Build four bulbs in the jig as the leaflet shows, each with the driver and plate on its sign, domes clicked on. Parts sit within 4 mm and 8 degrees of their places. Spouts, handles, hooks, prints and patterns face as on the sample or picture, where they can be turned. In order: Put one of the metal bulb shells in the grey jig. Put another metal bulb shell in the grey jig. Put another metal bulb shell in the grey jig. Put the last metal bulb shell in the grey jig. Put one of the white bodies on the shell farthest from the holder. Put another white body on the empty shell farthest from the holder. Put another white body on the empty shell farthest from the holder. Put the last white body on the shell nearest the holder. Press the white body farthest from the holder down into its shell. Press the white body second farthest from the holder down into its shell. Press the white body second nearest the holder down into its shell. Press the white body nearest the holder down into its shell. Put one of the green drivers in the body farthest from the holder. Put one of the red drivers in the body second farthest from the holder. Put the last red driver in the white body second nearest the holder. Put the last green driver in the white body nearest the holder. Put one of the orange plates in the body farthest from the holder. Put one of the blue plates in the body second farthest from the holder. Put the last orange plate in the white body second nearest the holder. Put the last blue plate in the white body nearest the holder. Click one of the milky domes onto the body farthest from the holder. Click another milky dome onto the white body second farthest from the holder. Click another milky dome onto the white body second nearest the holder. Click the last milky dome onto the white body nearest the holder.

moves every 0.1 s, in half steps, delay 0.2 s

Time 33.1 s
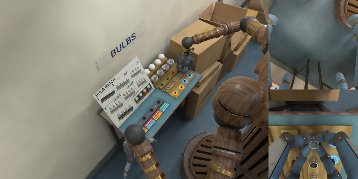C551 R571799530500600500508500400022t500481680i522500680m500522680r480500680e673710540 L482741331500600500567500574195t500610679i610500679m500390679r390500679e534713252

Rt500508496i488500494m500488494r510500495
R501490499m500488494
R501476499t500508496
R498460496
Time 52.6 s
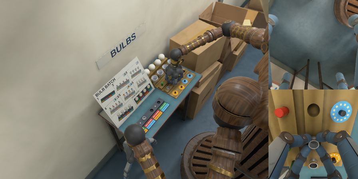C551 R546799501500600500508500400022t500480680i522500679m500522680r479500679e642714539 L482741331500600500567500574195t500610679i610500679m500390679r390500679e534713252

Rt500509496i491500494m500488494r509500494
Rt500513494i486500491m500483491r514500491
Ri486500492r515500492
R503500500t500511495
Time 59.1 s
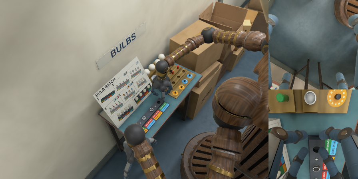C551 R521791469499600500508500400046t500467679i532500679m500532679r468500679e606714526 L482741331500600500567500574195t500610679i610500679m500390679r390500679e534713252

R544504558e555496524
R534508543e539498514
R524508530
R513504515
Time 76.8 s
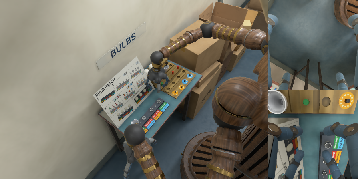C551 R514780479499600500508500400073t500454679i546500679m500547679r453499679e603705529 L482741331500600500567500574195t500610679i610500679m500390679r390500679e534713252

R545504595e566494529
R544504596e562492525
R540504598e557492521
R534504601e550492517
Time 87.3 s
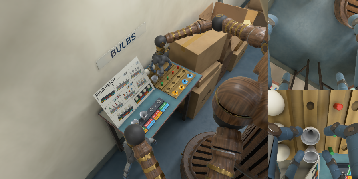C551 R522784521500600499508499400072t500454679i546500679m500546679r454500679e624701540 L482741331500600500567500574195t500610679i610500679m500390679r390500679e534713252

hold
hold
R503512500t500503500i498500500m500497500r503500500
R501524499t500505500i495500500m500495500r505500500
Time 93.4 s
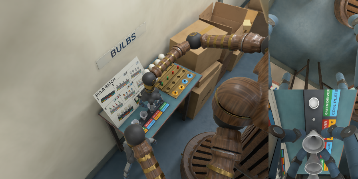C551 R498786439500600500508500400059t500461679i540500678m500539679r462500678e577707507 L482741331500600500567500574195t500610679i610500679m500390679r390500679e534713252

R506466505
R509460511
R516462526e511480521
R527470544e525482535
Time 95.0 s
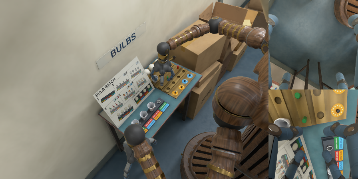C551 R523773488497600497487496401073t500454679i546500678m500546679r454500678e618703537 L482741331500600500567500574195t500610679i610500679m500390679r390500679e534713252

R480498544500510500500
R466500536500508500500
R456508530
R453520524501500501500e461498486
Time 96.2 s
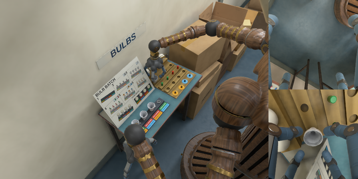C551 R509785508497600496477495403073t500454679i546500678m500546679r454500678e613706534 L482741331500600500567500574195t500610679i610500679m500390679r390500679e534713252

R500510500t500503500i498500500m500498500r502500500
R500522500t500505500i496500500m500496500r504500500
R501526499t500505500m500496500
R504520498t500505500i496500500m500496500r504500500
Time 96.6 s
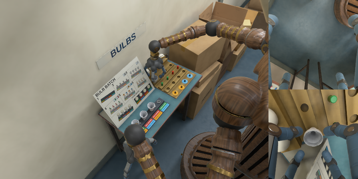C551 R509786508497600496477496403072t500455679i545500678m500546679r454500678e613706534 L482741331500600500567500574195t500610679i610500679m500390679r390500679e534713252

R504512498t500505500i496500500m500496500r504500500
R503506500t500505500i496500500m500496500r504500500
Rt500505500i496500500m500496500r504500500
Rt500505500i496500500m500495500r504500500
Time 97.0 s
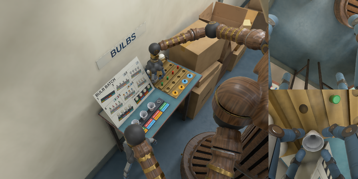C551 R509791508497600496477496403060t500461679i541500678m500541679r459500678e613709533 L482741331500600500567500574195t500610679i610500679m500390679r390500679e534713252

Rt500505500i496500500r504500500
Rt500501500i496500500m500495500r504500500
Rt500499500i496500501m500501500r504500501
R503500500i501500500r504500500
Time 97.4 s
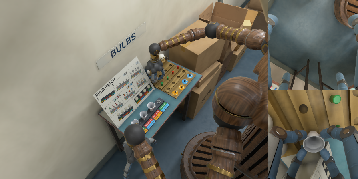C551 R509791508497600496477496403051t500466679i537500678m500537679r463500678e613709532 L482741331500600500567500574195t500610679i610500679m500390679r390500679e534713252

Rt500504498i497501498m500495498r502501498
Rt500509497i491501496m500489496r508500496
R503494500t500512496i485500494m500483494r513500494
R503482500t500511496i485500494m500484494r514500494
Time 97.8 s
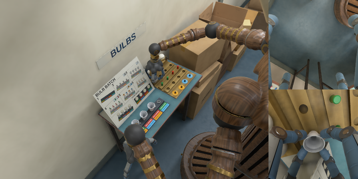C551 R509791508497600496477496403050t500467679i536500679m500536679r466500678e613709532 L482741331500600500567500574195t500610679i610500679m500390679r390500679e534713252

R503466500
R504452498
R512450493
R525458488e513480512
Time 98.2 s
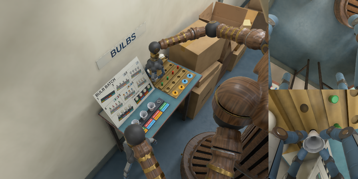C551 R509788508497600496477496403048t500468679i534500678m500535679r467500678e613708533 L482741331500600500567500574195t500610679i610500679m500390679r390500679e534713252

R533472479e519488512
R533486468e516500507
R527494454e506506500
R515492437e490506493
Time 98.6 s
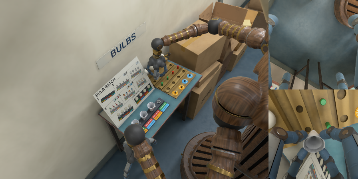C551 R514779504496600497477496403048t500468679i534500678m500535679r467500678e617704536 L482741331500600500567500574195t500610679i610500679m500390679r390500679e534713252

R506492421e476506488
R499490408e463508481
R494488401e454508476
R493490400e447506472
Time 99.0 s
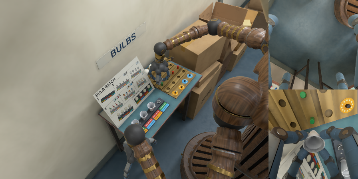C551 R517777489496600497476496403048t500468679i534500678m500535679r467500678e615705535 L482741331500600500567500574195t500610679i610500679m500390679r390500679e534713252

R493494405e448506471
R493498414t500511495i486499494r512501495e451508470
R493504428e458510472
R494512442e467512474
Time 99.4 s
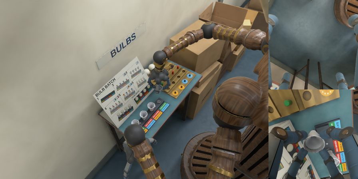C551 R515775468497600497477496403048t500468679i534500678m500535679r467500678e605707529 L482741331500600500567500574195t500610679i610500679m500390679r390500679e534713252

R496518458
R499524475
R502520489
hold
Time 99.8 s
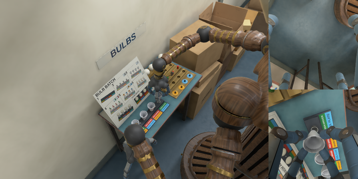C551 R513779456497600497477496403048t500468679i534500678m500535679r467500678e597709524 L482741331500600500567500574195t500610679i610500679m500390679r390500679e534713252

hold
hold
hold
R503508503496500502500
R503516506
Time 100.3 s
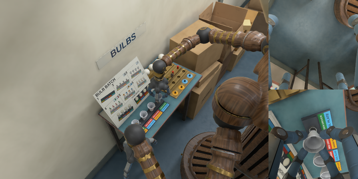C551 R513781455497600496477496403048t500468679i534500678m500535679r467500678e597711523 L482741331500600500567500574195t500610679i610500679m500390679r390500679e534713252

R504516504
R503514500499500501500
R501512499m500484493
R503508500
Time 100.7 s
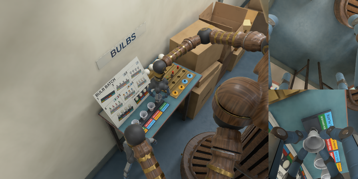C551 R513784456496600494477494403048t500468679i534500678m500535679r467500678e599713523 L482741331500600500567500574195t500610679i610500679m500390679r390500679e534713252

R503504500
R503504500
hold
hold
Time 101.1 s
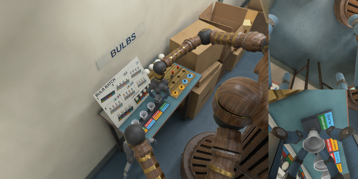C551 R513785456496600494477493403048t500468679i534500678m500535678r467500678e599714523 L482741331500600500567500574195t500610679i610500679m500390679r390500679e534713252

R503500500t500506498i493499498m500492497r506500498
R503498500t500501500i499500500m500499500r501500500
Rt500499500i501500500m500501500r499500500
Rt500498500i501500500m500501500r498500500
Rt500498499i502500499m500502499r498500499
Rt500497500i503500500m500502500r497500500
Rt500493500i507500500m500506500r494500500
R503496500i505500501m500504501r495500501
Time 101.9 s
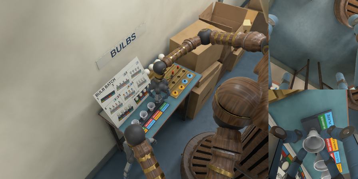C551 R513785456496600494477493403053t500465679i537500678m500538678r464500678e599714523 L482741331500600500567500574195t500610679i610500679m500390679r390500679e534713252

R503486500i502500500m500502500
R503476500
R503470500
R501468499
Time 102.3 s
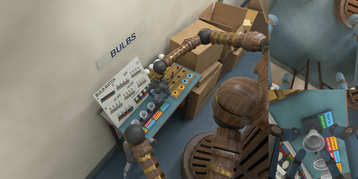C551 R513784456496600494477493403063t500459679i542500679m500542679r459500679e599713523 L482741331500600500567500574195t500610679i610500679m500390679r390500679e534713252

R497476494
R493486490e481486494
R496494493
hold
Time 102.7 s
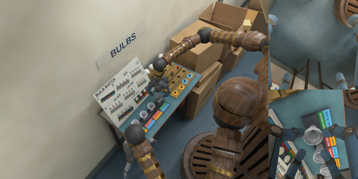C551 R512778455496600494477493403063t500459679i541500679m500541679r459500679e598711523 L482741331500600500567500574195t500610679i610500679m500390679r390500679e534713252

hold
hold
hold
R497498492500498500500t500503500i498500500m500498500r502500500
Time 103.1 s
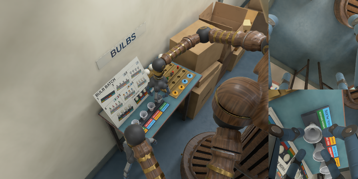C551 R512778454496600494477493403063t500459679i541500679m500541679r459500679e597710523 L482741331500600500567500574195t500610679i610500679m500390679r390500679e534713252

R488498483501494499500t500505500i496500500m500496500r505500500
R481498474503492500500t500505500i496500500m500496500
R473498464503492500500t500505500i496500500m500496500r505500500
R465498456501492499500t500505500i496500500m500496500r505500500
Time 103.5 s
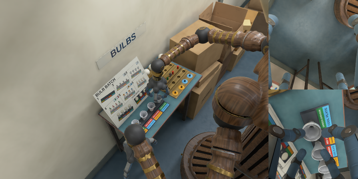C551 R510778453497600494479494403059t500461679i540500679m500540679r461500679e594709521 L482741331500600500567500574195t500610679i610500679m500390679r390500679e534713252

R457496449500492500500t500505500i496500500m500496500r505500500
R451498438501490501500t500505500i496500500m500496500r505500500e436486445
R447498431503488500500t500505500i496500500m500496500r505500500e429478436
R443496430503488500500t500505500i496500500m500496500r505500500
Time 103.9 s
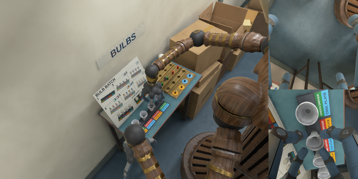C551 R501778441498600495486495401047t500468679i534500679m500534679r468500679e584708513 L482741331500600500567500574195t500610679i610500679m500390679r390500679e534713252

R441496428501490501500t500505500i495500500m500495500r505500500
R443496430503490503500t500505500i495500500m500495500r505500500
R444496431503490503500t500505500i495500500m500495500r505500500
R447496434501490501500t500506500i495500500m500495500r505500500e448478418
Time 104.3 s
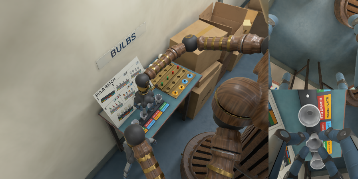C551 R489777427500600497493497400037t500474679i530500679m500530679r472500679e569704498 L482741331500600500567500574195t500610679i610500679m500390679r390500679e534713252

R451498438501490501500t500506500i495500500m500495500r505500500
R459500448501490501500t500506500i495500500m500495500r506500500
R468504459501492501500t500506500i495500500m500495500r506500500
R478510474501494501500t500506500i495500500m500495500r506500500
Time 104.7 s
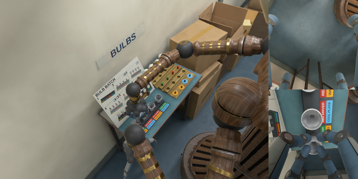C551 R476777413500600499501499400025t500480679i525500679m500525679r478500679e557700480 L482741331500600500567500574195t500610679i610500679m500390679r390500679e534713252

R488516483501494501500t500506500i495500500m500495500r506500500
R496512493500496503500t500506500i495500500m500494500r506500500
Rt500506500i494500500m500494500r507500500
R504498501t500505499i494500500m500494500r507500499
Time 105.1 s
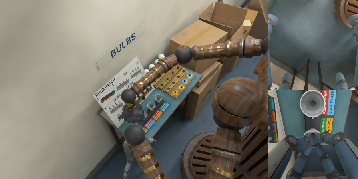C551 R470780405501600500508500400010t500489680i518500679m500518679r485500680e553700469 L482741331500600500567500574195t500610679i610500679m500390679r390500679e534713252

Ri494500500m500494500r508499499
R503500500i493500499m500493499r507499498
R503514500i492500499m500493499
R503530500t500505497i494500497m500494497r509499495
